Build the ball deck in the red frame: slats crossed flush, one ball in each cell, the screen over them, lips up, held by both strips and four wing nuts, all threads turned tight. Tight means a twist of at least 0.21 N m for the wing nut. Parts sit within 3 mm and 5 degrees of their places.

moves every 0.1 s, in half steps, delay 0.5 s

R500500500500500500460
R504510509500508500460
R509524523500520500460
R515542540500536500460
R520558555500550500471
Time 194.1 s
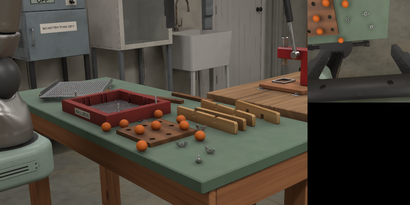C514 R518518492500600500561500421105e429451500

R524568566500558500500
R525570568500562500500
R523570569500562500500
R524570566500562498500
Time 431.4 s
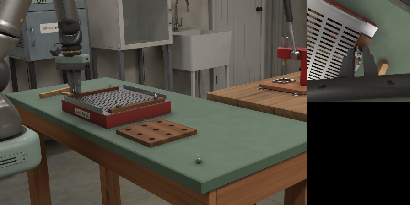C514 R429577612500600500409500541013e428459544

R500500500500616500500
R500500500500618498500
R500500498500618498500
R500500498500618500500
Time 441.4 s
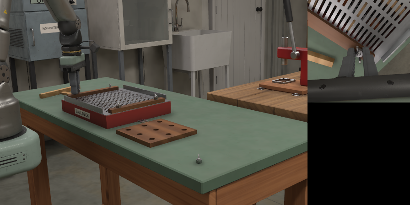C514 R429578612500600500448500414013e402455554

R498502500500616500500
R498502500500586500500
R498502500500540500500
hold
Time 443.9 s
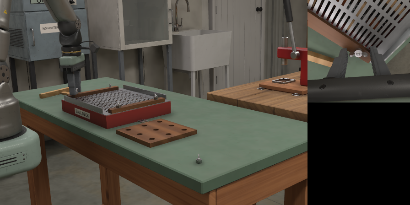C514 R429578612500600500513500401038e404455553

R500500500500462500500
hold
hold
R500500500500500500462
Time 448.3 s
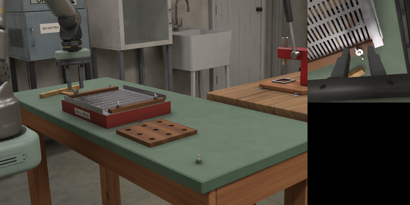C514 R433571605500600500412500453030e399452549

R559500412498450500500
R559500412498450500500
R561500411500448500500
R561500413500448498500
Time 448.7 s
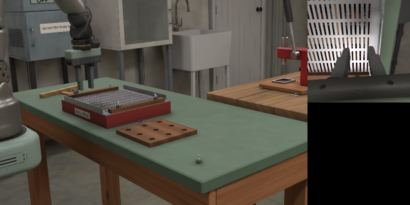C514 R445571588500600500432500427030e401450539

R561500413498450498500
R559500412498450500500
R561500411500448500500
R561500411500448500500
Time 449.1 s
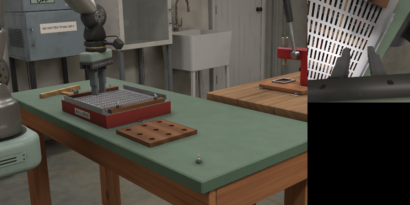C514 R458571569499600500464500407030e403449533

R559500412498450500500
R559500414498450498500
R561500413500448498500
R561500411500448500500
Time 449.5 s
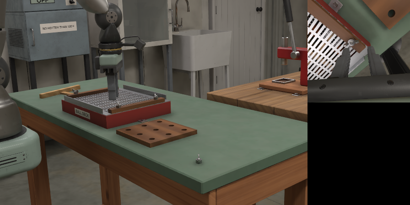C514 R473571547500600500507500400030e408450531

R561500411500450500500
R559500412500450498500
R559500412500448498500
R559500412498448500500
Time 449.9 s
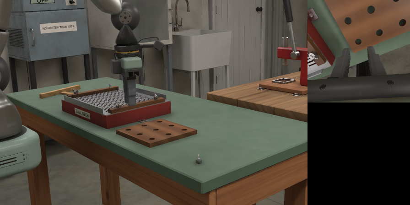C514 R486571528500600500544500410030e417452530

R561500413498450500500
R561500413500450498500e555528470
R559500412500450498500
R559504414500450500500
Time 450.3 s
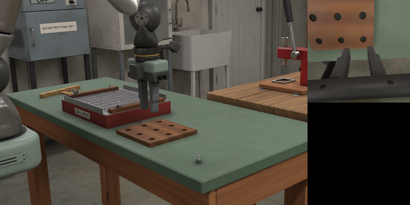C514 R499570508500600500575500433030e428456526

R556520419500452500500
R548536428500458498500
R529544455500474498500
R513544483
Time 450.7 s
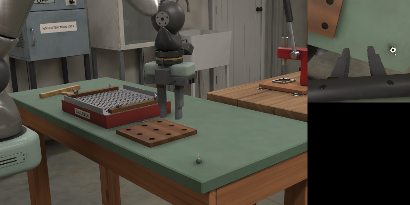C514 R511570491500600500592500461030e441462519

R503528497
hold
hold
hold
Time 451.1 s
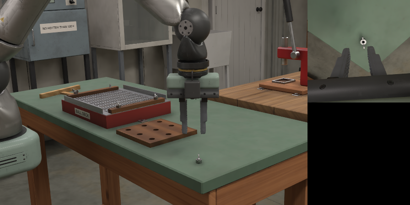C514 R521578476499600500600501491030e452470510

R501522504500496500500
R503542503500494500500
R502548502
R500540500
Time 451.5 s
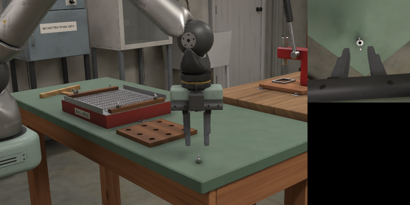C514 R521581476500600500600500491030e453472509

R500524500
R500510500
hold
R500502500
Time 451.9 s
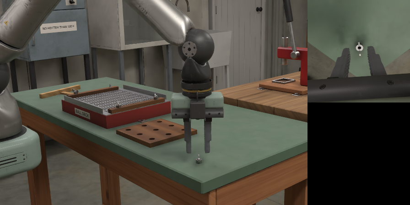C514 R521589476500600500600500493030e456475508

R500500500500500500470
R500500500
hold
hold
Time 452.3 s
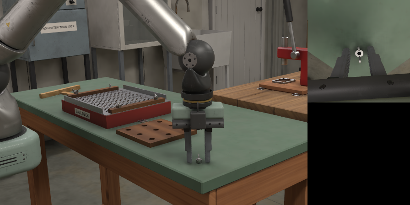C514 R521591476500600500600500493030e458476508

hold
hold
R500476502
R499450504500498500500
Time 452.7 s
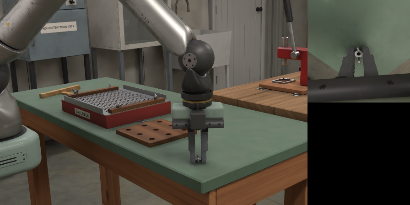C514 R521591476500600500600500493013e458476508

R493426516500494500500
R486416530500490500500
R477420554500484500500e448454534
R470438572500478500500
R465460587500472502500
R460476592500470502500
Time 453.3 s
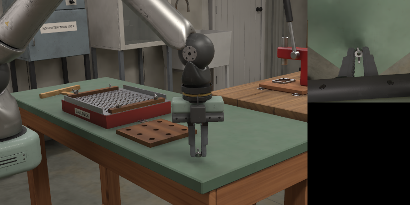C514 R521584477500600500600500494013e453472509

R461490596500470502500
R460498599500470500500
R460500599500468500500
R460500599500468500500
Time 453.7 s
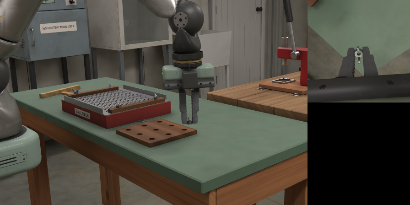C514 R515568492500600500599500511013e441462516

R461500598500470502500
R459500597500470502500
R459500597500468500500
R459500597502468500500
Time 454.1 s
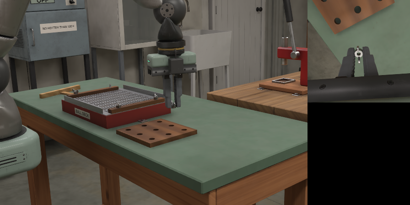C514 R507566511500600499595500531013e431457522

R461500598502470500500
R460502599500470502500
R460500599500470502500
R459500597500470500500
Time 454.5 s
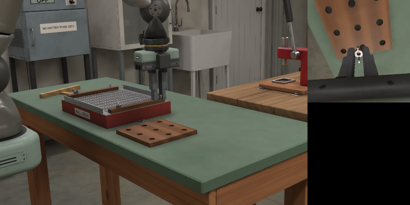C514 R497566535500600499583500556013e425454527

R459500597500468500500
R460500599502468500500
R461500598502470500500
R461500596500470500500
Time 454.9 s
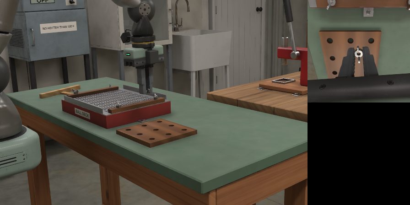C514 R489567555500600499570501571013e421453531

R459502597500468502500
R459502597500468502500
R459500597500470500500
R460500599502470500500
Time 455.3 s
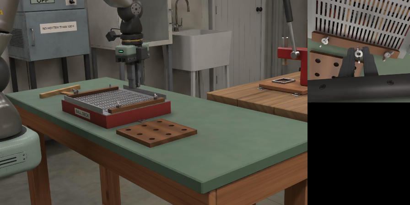C514 R480567576500600500551500586013e420454536

R460500599502470500500
R461500596500468500500e506520550
R459502597500468500500
R462502592500472500500
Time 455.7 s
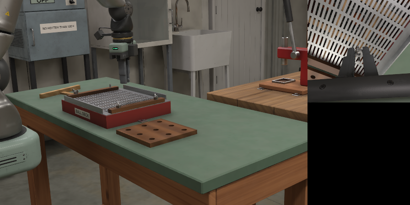C514 R472567597500600499529501596013e422456544

R471500574502478500500
R478500552502484500500
R489500525
R497500507500498500500
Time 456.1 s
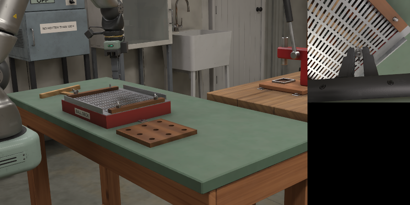C514 R463567619500600499506501600013e424461555

hold
hold
hold
R500504500
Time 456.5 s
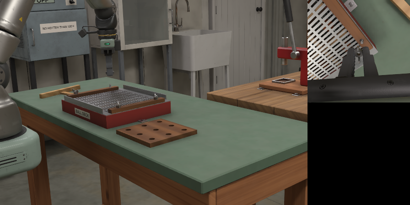C514 R457567633500600500490500600013e426464561

R500510500
R500512498
R500512498
R502512500
R502512500
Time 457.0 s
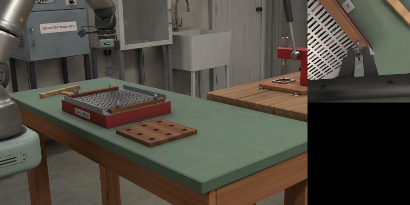C514 R457567633500600500490500600013e426464561

R500510500
R500510500
R500512500
R500512500
